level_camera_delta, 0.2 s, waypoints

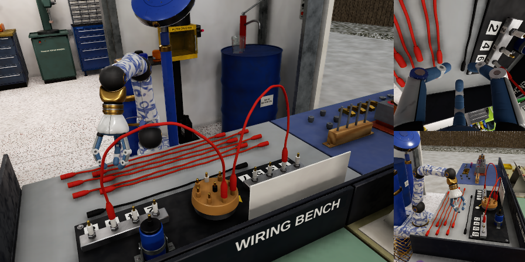R -269 471 744, -7 94 -33, 3 -33 -95, 37, tips 0 -27 147, 23 13 146, -23 13 147. Base. Camera 592, -2 45 89, 100 4 0

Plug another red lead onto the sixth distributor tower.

R499510516506490514500t500500500i499500500m500499499 B500500500
